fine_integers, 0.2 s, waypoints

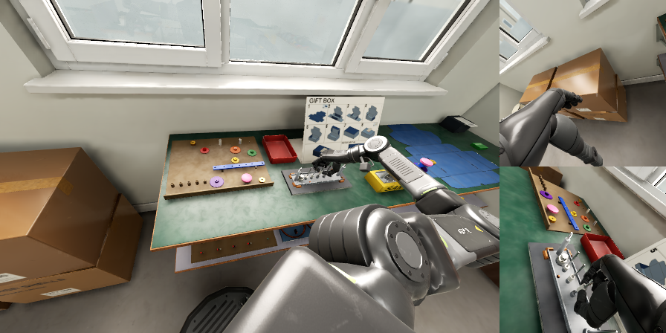R 197 -646 47, 7 8 -99, 98 20 9, 1, tips 17 34 106, 19 56 108, 7 45 63, -10 42 56, -22 42 51. L 450 241 248, 0 0 -100, -100 0 0, 96, tips 15 12 123, 21 -106 124, 4 -106 125, -13 -107 122, -28 -104 102. Base. Head -46 41. Camera 121 -62 558, 42 -54 -73, -71 -70 10
19727,-64594,4687,19717,24313,1649,95,1742,3436,10602,1858,5596,10776,667,4466,6305,-999,4240,5577,-2195,4201,5066,45003,24093,24847,-22211,22212,12,9600,1504,1199,12308,2110,-10566,12423,397,-10620,12530,-1255,-10691,12154,-2815,-10438,10221,0,0,0,-7977,7213

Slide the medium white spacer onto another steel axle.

19756,-64603,3189,19697,24296,1633,0,1803,3934,10420,1910,5053,10494,668,4468,6298,-1048,4191,5638,-2162,4200,5055,44986,24108,24854,-22220,22218,14,9600,1504,1199,12309,2110,-10566,12423,397,-10620,12530,-1255,-10691,12154,-2815,-10438,10221,-1,-1,-2,-7970,7207
